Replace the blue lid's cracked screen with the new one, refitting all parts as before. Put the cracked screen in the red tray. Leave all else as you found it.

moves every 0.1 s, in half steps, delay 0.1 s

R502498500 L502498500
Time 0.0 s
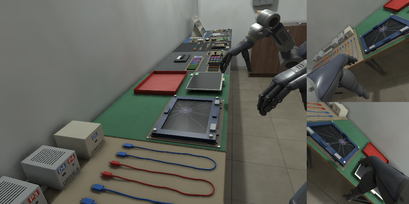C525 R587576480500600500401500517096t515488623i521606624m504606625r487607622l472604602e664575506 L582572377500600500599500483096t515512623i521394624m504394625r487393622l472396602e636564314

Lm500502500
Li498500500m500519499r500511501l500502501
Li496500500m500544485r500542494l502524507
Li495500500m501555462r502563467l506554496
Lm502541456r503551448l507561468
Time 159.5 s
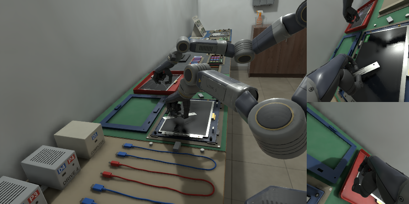C525 R502598513500600500406500533011t517529606i517565608m506544574r490540566l479539560e604561503 L516603433496600498546500411005t517468607i519441608m507455563r490458556l478458551e553558336

L549498595502540500500e476486575
L548498592502540500500e481486580
L550498591500540500500e486486585
L547498588502542500500e492486586
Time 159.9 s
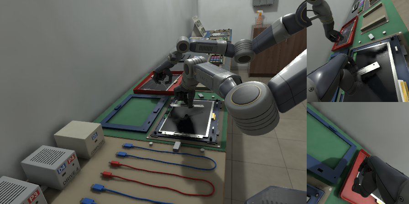C525 R502598513500600500406500533011t517529606i517565608m506544574r490540566l479539560e605561503 L527603454496600499516500401005t517468607i519441608m507455563r490458556l478458551e547555352

L544498581502542500500e500488586
L537498572502540500500e505488580
L532500559500540500500t502491495i501508497r500499500
L525508541500534500500
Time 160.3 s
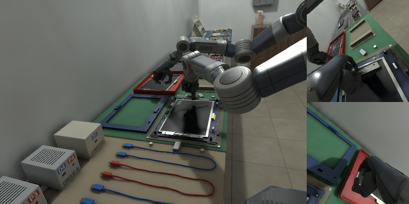C525 R502598513500600500406500533011t517529606i517565608m506544574r490540566l479539560e605561503 L537603474496600500481500402005t517468607i519441608m507455563r490458556l478458551e547551375

L516518525502522500500
L508520512502512500500t501494496i500506497
L504510501t501497497i500504498m500500502r500500501l500501502
L501502496m500501503r500501503l501501503
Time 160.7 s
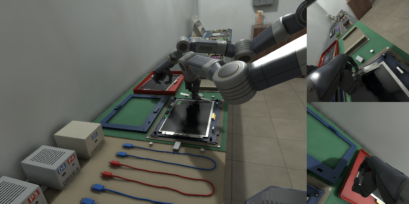C525 R502598513500600500406500533011t517529606i517565608m506544574r490540566l479539560e605561503 L539607480496600501467500406005t518467607i519440609m507455563r490457556l478458551e549552380

hold
Lt501497498m500500503r500501503l501501502
hold
hold
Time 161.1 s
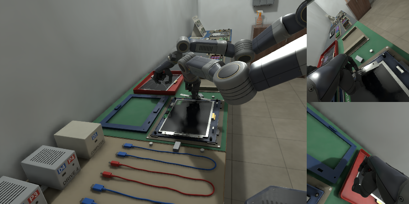C525 R502598513500600500406500533011t517529606i517565608m506544574r490540566l479539560e605561503 L539607479496600501467500406004t518467606i518440609m507456567r490458560l479460554e549552380

hold
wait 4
L501498496
L501494496
L501490496
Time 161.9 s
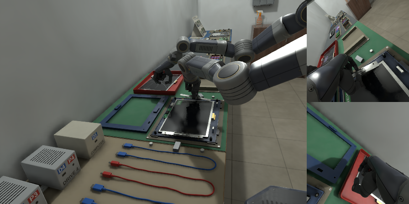C525 R502598513500600500406500533011t517529606i517565608m506544574r490540566l479539560e605561503 L539607479496600501467500406005t518467606i518440609m507456568r490459560l479460554e549552380

L502484498
L502480498
L502474498
L499470494500498500500
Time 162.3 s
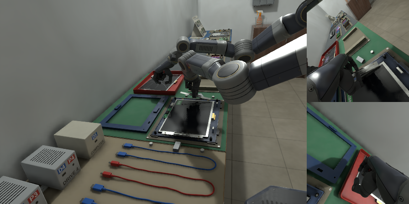C525 R502598513500600500406500533011t517529606i517565608m506544574r490540566l479539560e605561503 L539604479496600501467500406005t518467606i518440609m507456568r490459560l479460554e548551380

L485472469500486498500e486492465
L471476438502474498500e482500432
L461486415503464496500e487510408
L456496406503460496500e496516404
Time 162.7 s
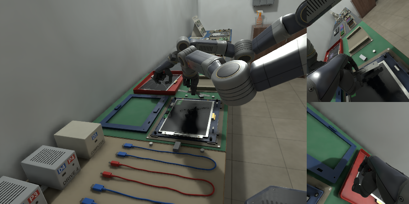C525 R502598513500600500406500533011t517529606i517565608m506544574r490540566l479539560e605561503 L535598471496600502480501402005t518467606i518440609m507456568r490459560l479460554e545551366

L453500404501458496500e505518405
L453500404501456496500e513518411
L454500406501456496500e520518414
L454500406501458494500e523514421
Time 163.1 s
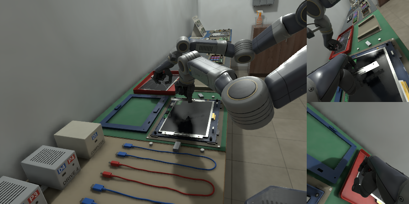C525 R502598513500600500406500533011t517529606i517565608m506544574r490540566l479539560e605561503 L526598452498600503509503400005t518467606i518440609m507456568r490459560l479460554e547554350

L455500404501458494500e528512426
L453500404501456496500e531514431
L455500404501456496500e534514437
L455500404501458496500e535512443
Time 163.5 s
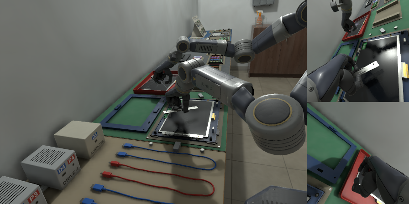C525 R502598513500600500406500533011t517529606i517565608m506544574r490540566l479539560e605561503 L514599429501600505545503411005t518467606i518440609m507456568r490459560l479460554e555558330

L454500406501458496500e535510452
L454500406501456496500e534510458
L454498406503456496500e534508462
L454500408501458496500e530508469
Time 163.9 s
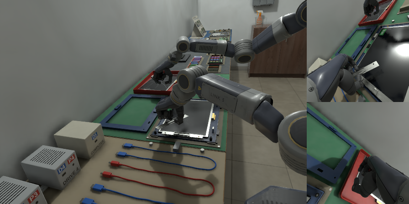C525 R502598513500600500406500533011t517529606i517565608m506544574r490540566l479539560e604561503 L505599411503600506568503427005t518467606i518440609m507456568r490459560l479460554e561560321

L459500415501458496500e525506476
L463500424501456496500e519504483
L469502437501456496500e514506490
L477508449501460496500t500498499i501505497m500501501l500500501e511510498
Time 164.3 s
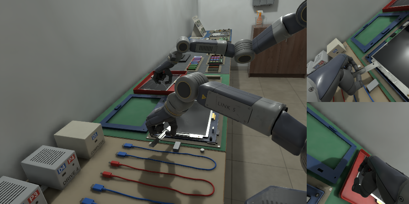C525 R502598512500600500406500533011t517529606i517565608m506544574r490540566l479539560e604561503 L496599392503600509588501453005t518467606i518440609m507456568r490459560l479460554e568562315

L485522469500474498500e510514502
L493538482500488500500e511516506
L499546494e511518508
L502544500e511516508
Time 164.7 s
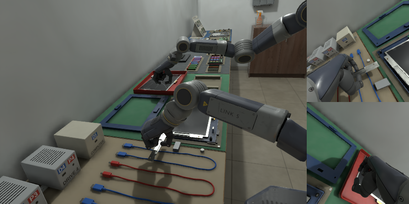C525 R502598512500600500406500533011t517529606i517565608m506544574r490540566l479539560e604561503 L492604384503599511596500472004t518468607i519440608m507457569r490459561l479460555e571565315

L502530500t500497498
L502516500
L502506500
L504502501
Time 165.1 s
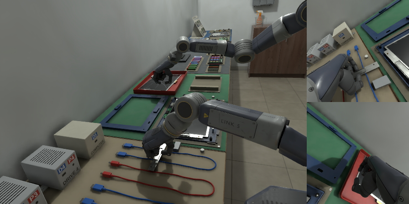C525 R502598512500600500406500533011t517529606i517565608m506544574r490540566l479539560e604561503 L492611384503599511596500472004t518468607i519440608m507457569r490459561l479460555e573567317

hold
L502500500
hold
L502498500
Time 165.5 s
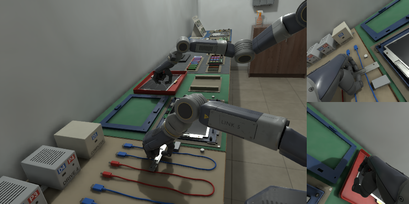C525 R502598512500600500406500533011t517529606i517565608m506544574r490540566l479539560e604561503 L492612384503599510596500472004t518468607i519440608m507457569r490459561l479460555e573567317

hold
hold
L502498500
hold
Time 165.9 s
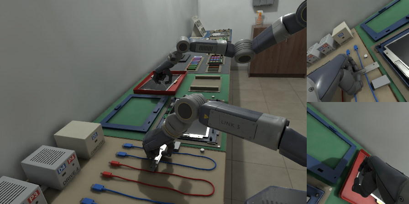C525 R502598512500600500406500533011t517529606i517565608m506544574r490540566l479539560e604561503 L492612384503599510596500472004t518468607i519440608m507457569r490459561l479460555e573567317

hold
R502498500 Lt500499499i500502499
L502498500t501500500i500501500
Lt500502500i500498500
Lt500503500i500497500
R504498501 Lt500505500i500495500
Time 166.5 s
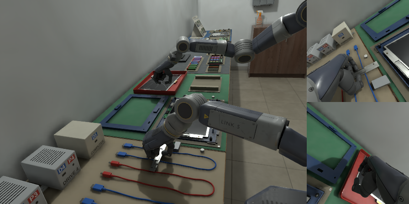C525 R502598513500600500406500533011t517529606i517565608m506544574r490540566l479539560e604561503 L492612384503599510596500472007t518469607i519439608m507457569r490459561l479460555e573567317

L502498500t499509501i499490500m500500502r500500502l500500502
Lt499506500i499492499m500500504l500501502
L502494500i499495499l501501503
L502480500m499500503r500500502l500500502
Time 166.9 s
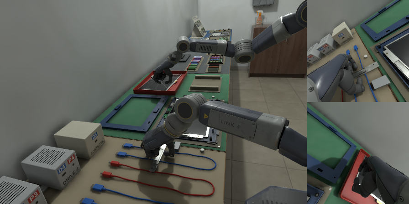C525 R502598513500600500406500533011t517529606i517565608m506544574r490540566l479539560e605561503 L492611384503599510596500472019t517477607i518430608m507457572r490459562l478461557e573567317

L504462501l500500502
L504454501498502502500r500500502
L502460500493502503500m500500501
L502490502485506505500r500501501
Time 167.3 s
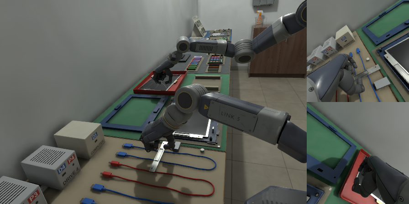C525 R502598513500600500406500533011t517529606i517565608m506544574r490540566l479539560e605561503 L492603384502600508596500472019t517477607i517429607m506457574r490459565l478461559e570565316

L500518502476510508500r500501501e479486506
L500518502480508507500
L502506500
hold
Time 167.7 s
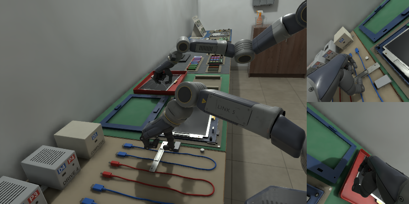C525 R502598513500600500406500533011t517529606i517565608m506544574r490540566l479539560e605561503 L492606384498600496594500467019t517477607i517429607m506457574r490460565l478461559e568563317

hold
L502498500
hold
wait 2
L502512498t500497499i500503500
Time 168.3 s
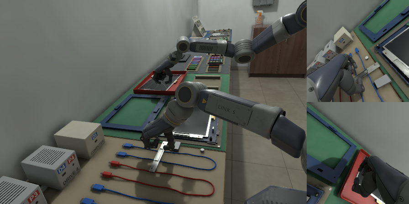C525 R502598513500600500406500533011t517529606i517565608m506544574r490540566l479539560e605561503 L492606384498600496594500467019t517477607i517429607m506457574r490460566l478461559e568563317

L504526499i500502499
L504526501t500497500i500502500
L502518500t500498500i500502500
L502512500i500501501
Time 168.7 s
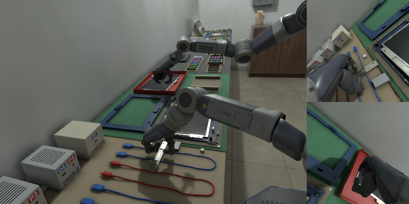C525 R502598513500600500406500533011t517529606i517565608m506544574r490540566l479539560e605561503 L492611384498600496594500467015t517474606i517432607m506457574r490460566l478461559e569565317

L502508500i500502499
Lt500501500i500500501
L502500500
hold
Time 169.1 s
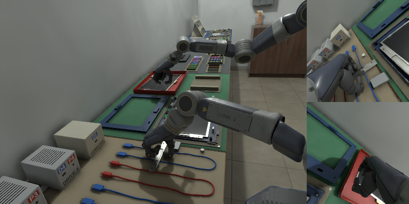C525 R502598513500600500406500533011t517529606i517565608m506544574r490540566l479539560e605561503 L492612384498600496594500467014t517474606i517432608m506457574r490460566l478461559e570566318

Li500500499
Lt500496500i500505499
hold
Lt501496500i501505500
Lt501497500i501505500
Lt500498500i500505500
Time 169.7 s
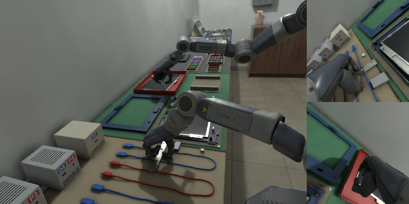C525 R502598513500600500406500533011t517529606i517565608m506544574r490540566l479539560e605561503 L492612384498600496594500467009t517470606i518437608m506457574r490460566l478461559e570566318

Lt500498500i500505500
Lt500497500i500502500
Lt500499499i500503499
Lt500497498i501504497m500500497r500500498l501499498
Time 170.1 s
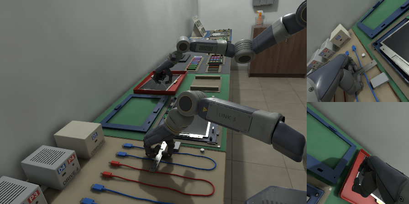C525 R502598513500600500406500533011t517529606i517565608m506544574r490540566l479539560e605561503 L492612384498600496594500467005t518468607i518440608m506457574r490460566l478461559e570566318

Lt500498498r500500497
Lt500496499i501505498m500500497l501500497
L502494498m500500497r500500497l500500498
L502486498t500497498r500499498
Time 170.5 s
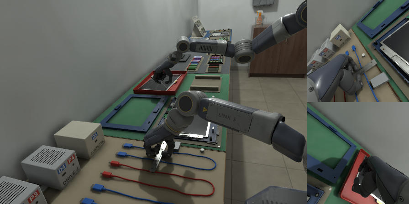C525 R502598513500600500406500533011t517529606i517565608m506544574r490540566l479539560e605561503 L492612384498600496594500467004t518468606i518440608m506457571r490460563l479460557e570566318

L502472500
L503462505
L516462525500510500500e480480500
L529470552500522500500e477480506
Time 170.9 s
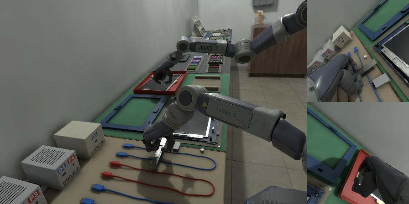C525 R502598513500600500406500533011t517529606i517565608m506544574r490540566l479539560e605561503 L492606385498600496594501466004t518468607i518440609m506457569r490459561l479460556e567563317

L541482575500534500500e474488518
L547494588500540500500e475492526
L549498595500542500500e471494533
L549498595500542500500e469492537
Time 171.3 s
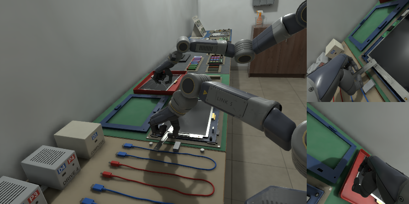C525 R502597513500600500406500533011t517529606i517565608m506544574r490540566l479539560e605561503 L501603402497600496582500443004t518468607i518440609m506457569r490459561l479460556e562561322

L550500593500542500500e466492540
L550500593500540500500e465490544
L549498595502540500500e466488551
L550498593502542500500
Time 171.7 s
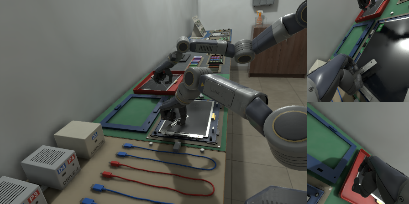C525 R502598513500600500406500533011t517529606i517565608m506544574r490540566l479539560e605561503 L510604420496600497563500423004t518468607i518440609m506457569r490459561l479460556e556559328

L548498592500542500500
L548498592500542500500
L550498593502542500500e472484572
L550498593502540500500e478482575
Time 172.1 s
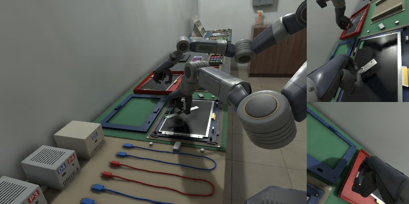C525 R502598513500600500406500533011t517529606i517565608m506544574r490540566l479539560e605561503 L520604441496600498536499407004t518468607i518440609m506457569r490459561l479460556e550557342

L550498593500540500500e485484583
L548498590500542500500e490486588
L545500584502542500500e496488585
L541498577502540500500
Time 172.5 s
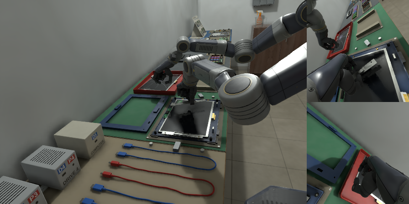C525 R502598513500600500406500533011t517529606i517565608m506544574r490540566l479539560e605561503 L532604464496600499501499400004t518468607i518440609m506457569r490459561l479460556e546552364

L535498563502540500500
L529502550500540500500
L518512534502530500500
L511522518502518500500
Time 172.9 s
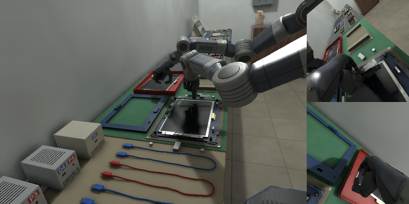C525 R502598513500600500406500533011t517529606i517565608m506544574r490540566l479539560e605561503 L539604478496600501471500404004t518468607i518440609m506457569r490459561l479460556e548551379

L505518505
hold
hold
hold
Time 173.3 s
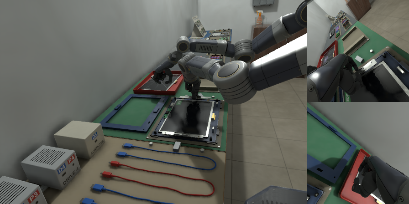C525 R502598513500600500406500533011t517529606i517565608m506544574r490540566l479539560e605561503 L539607480496600502467500406004t518468607i518440609m506457569r490459561l479460556e549552381

hold
hold
hold
L501498496
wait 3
L503502496500504500500t499497499i501506497l500500499
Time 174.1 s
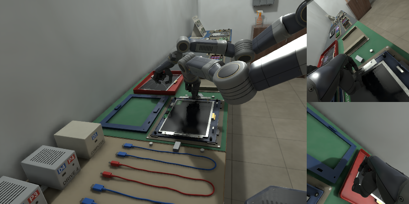C525 R502598513500600500406500533011t517529606i517565608m506544574r490540566l479539560e605561503 L539607479496600502467500406004t518468607i518440609m506457569r490459561l479460556e549552380

L503506494500508500500
L503508496
L503506496500502500500
L502502498
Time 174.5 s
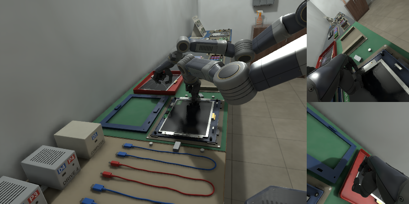C525 R502598513500600500406500533011t517529606i517565608m506544574r490540566l479539560e605561503 L539609479496600502463500407004t518468607i518441608m506457569r490459561l478460555e550553381

L502500498
L502500498
hold
L500502498
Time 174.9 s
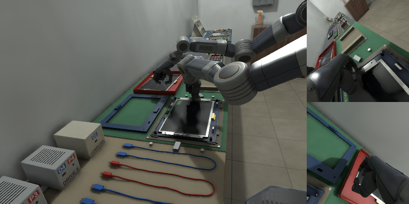C525 R502598513500600500406500533011t517529606i517565608m506544574r490540566l479539560e605561503 L539609479496600502463500407004t518468607i518441608m506457569r490459561l478460555e550553381

hold
L503502496
L501504496
hold
